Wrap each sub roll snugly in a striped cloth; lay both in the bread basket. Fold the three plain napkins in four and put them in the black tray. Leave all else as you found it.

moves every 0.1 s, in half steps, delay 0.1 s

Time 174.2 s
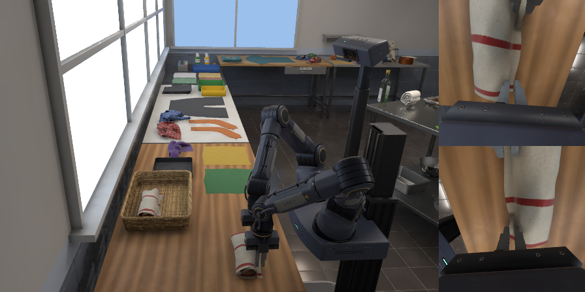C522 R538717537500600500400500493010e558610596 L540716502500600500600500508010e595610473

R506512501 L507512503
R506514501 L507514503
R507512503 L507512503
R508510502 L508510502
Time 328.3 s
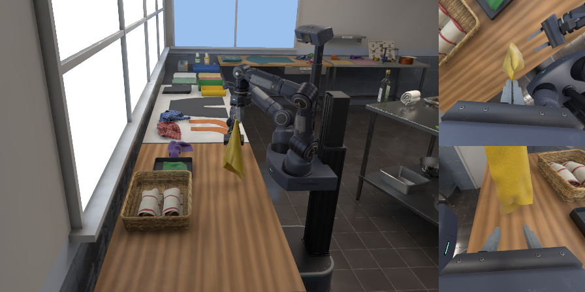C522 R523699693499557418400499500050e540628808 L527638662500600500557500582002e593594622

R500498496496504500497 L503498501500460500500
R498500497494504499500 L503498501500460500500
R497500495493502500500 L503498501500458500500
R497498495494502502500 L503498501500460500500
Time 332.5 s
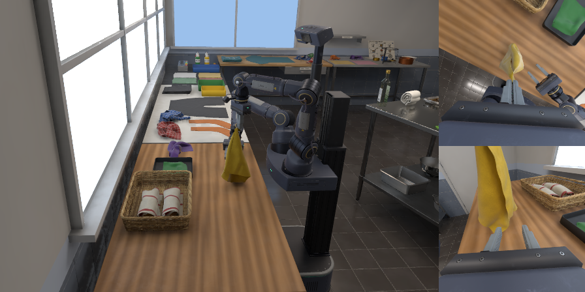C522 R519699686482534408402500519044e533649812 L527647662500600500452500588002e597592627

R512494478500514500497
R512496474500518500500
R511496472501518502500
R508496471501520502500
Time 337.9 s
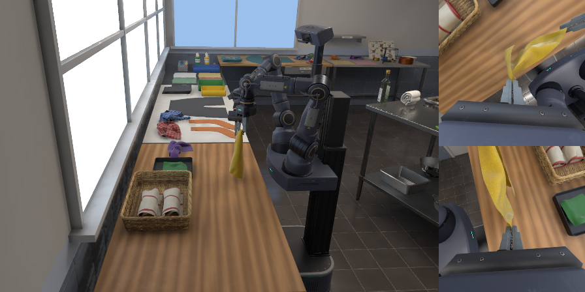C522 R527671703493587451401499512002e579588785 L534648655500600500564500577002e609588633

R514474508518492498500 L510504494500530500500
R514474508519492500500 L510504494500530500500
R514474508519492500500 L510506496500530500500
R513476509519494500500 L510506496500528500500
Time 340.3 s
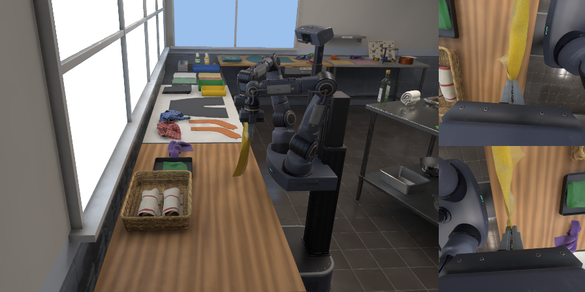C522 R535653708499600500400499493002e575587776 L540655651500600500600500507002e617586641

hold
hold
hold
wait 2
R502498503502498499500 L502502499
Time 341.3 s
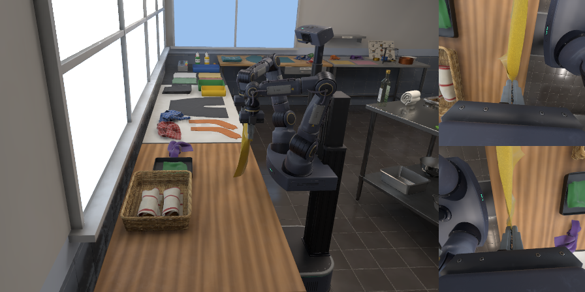C522 R535652709500600500400500492002e576587776 L540656651500600500600500507002e617586641

R502498506 L503506498
R502498506 L502506496
R502498506 L502504496
hold
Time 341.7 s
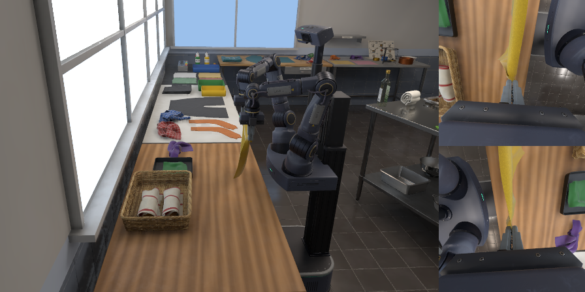C522 R535652710500600500400500492002e576587777 L540657650500600500600500507002e617586641

hold
L503500501
hold
hold
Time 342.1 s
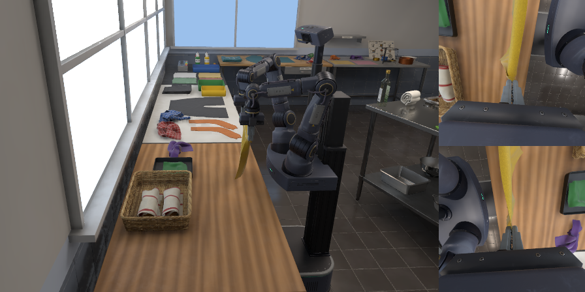C522 R535652710500600500400500493002e576587777 L540657650500600500600500507002e617586641

hold
hold
hold
hold
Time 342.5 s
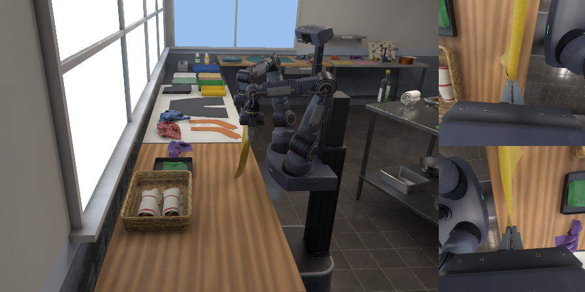C522 R535652710501600500400500493002e576587777 L540657650500600500600500507002e616586641

hold
hold
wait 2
R507498503 L507500500
R511500502 L512502500
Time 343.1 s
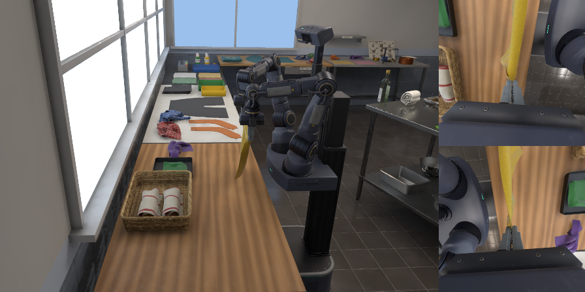C522 R535652710501600500400501493002e576587777 L540657650500600500600500507002e617586641

R518504503 L517502501
R521506503 L520504502
R525506503 L525506503
R528506503 L528508503
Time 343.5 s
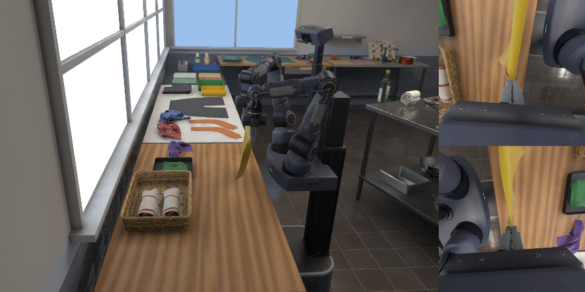C522 R539654711500600500400500493002e578587778 L544659650500600500600500507002e621586646

R530506502 L528506503
R530508502 L528506503
R525508503 L527508502
R521504503501498502500 L523506502
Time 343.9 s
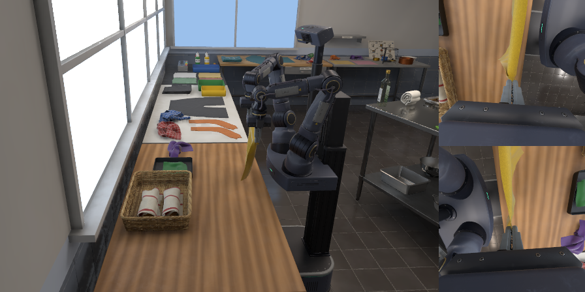C522 R545655711500600500400500493002e581587780 L549660651500600500600500507002e626586651

R518502503 L517504501e514500522
R513502501500500500500 L513502501
R503504501 L503502501499500498500
R493504500501500497500 L493504500
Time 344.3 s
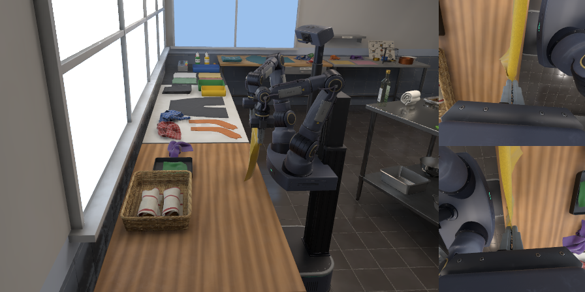C522 R547656711500600500400500492002e582586780 L552661651500600500600500507002e628586653

R483508499 L482508497501500497500
R476510499500500496500 L477510498500500496500
R471512499500500496500 L473512498500500496500
R468512499501500494500 L468512499500500496500
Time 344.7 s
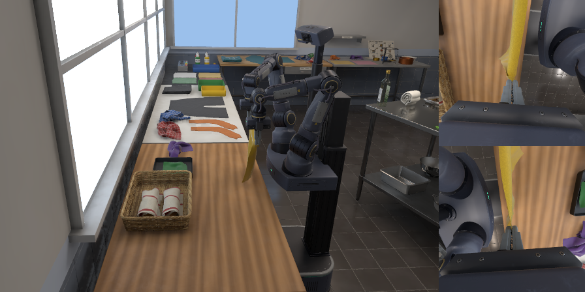C522 R542658711503600500400503492002e578587778 L547663651503600500600497507002e621585646

R467514500501500494500 L467514497500500496500
R467514500500500496500 L467516497500500496500
R468514499500500496500 L467516497501500494500
R468514499501500494500 L468514499500500493500
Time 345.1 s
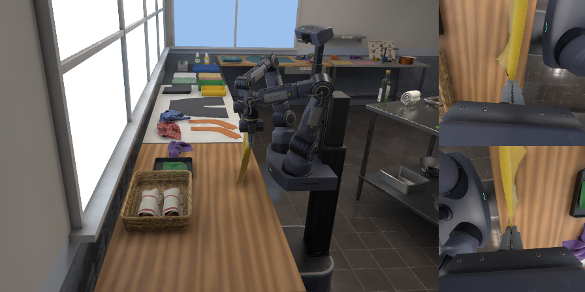C522 R535661710507600501401507492002e572588775 L539667650507600501599493508002e609588633

R468516499501500494500 L468516499498500494500
R469516500501500494500 L468516499500500496500
R469516500498500494500e475508480 L470516498500500496500
R471516499498500494500e474510481 L470516498498500494500
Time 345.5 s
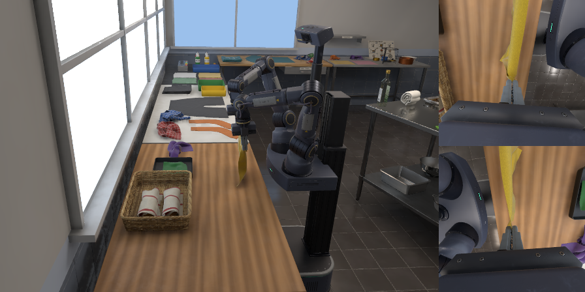C522 R527665710512599501401512492002e565590771 L532670649512599501599488508002e597594622

R470516498501500494500 L470516498500500493500
R468518499501500494500 L468518499501500494500
R469520500500500496500 L470518498500500496500
R469518500500500496500 L471518499500500496500
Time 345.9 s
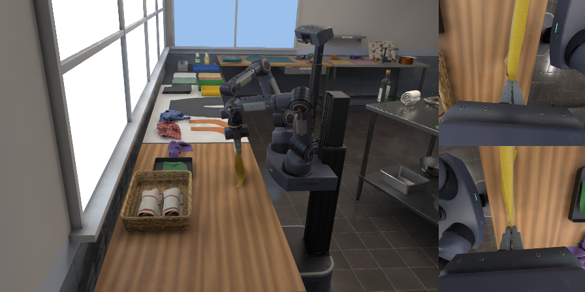C522 R520670709516599502402516492002e559593767 L525674649516599501598484508002e585599617

R471518499500500496500 L471518499500500496500
R471520499500500496500 L470520498500500496500
R471520499500500496500 L471520499500500496500
R472518501501500494500 L473520498500500496500e458530489
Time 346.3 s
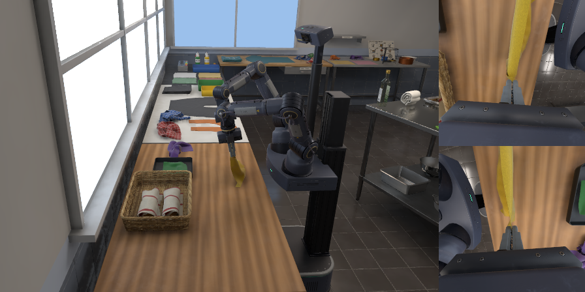C522 R514674708520598501402520492002e553597764 L518679648520598501598480508002e576605615

R472520501 L473520498500500496500
R471522499500500496500 L470522498500500496500
R471520499500500496500 L471520499500500496500
R469520500501500494500 L471520499500500496500
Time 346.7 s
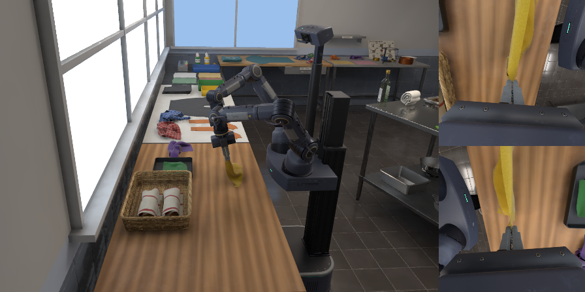C522 R507678708524597502403524492002e546601761 L512683648524597501597476508002e567611614

R469520500 L471520499500500496500
R471520499500500496500 L471520499
R471518499500500496500 L473518498501500497500
R471520499500500496500 L470520498500500496500
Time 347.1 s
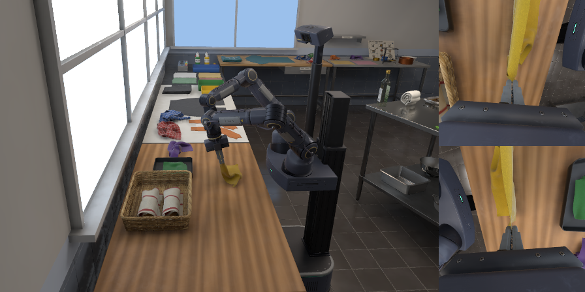C522 R500683707527596502404527492002e540607758 L505688647527596502596473508002e560616615

R471520499501500497500 L470520498500500496500
R469520500501500497500 L471520499500500496500
R472518501500500496500 L471518499501500497500
R469520500500500496500 L470520498501502497500
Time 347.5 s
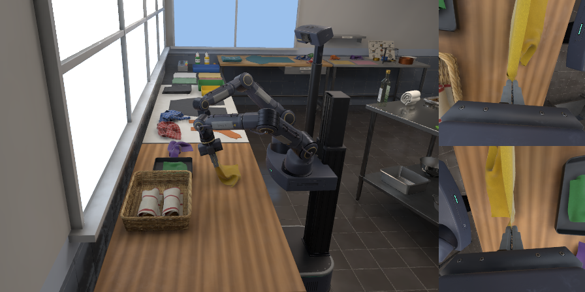C522 R494687707530595503405530493002e535613755 L498692647530595502595470508002e552622617

R469520500501500497500 L470520498500500496500
R471520499501500497500 L470520498500500496500
R474516500501500497500 L474516500
R478514500501500497500 L478514500499500498500
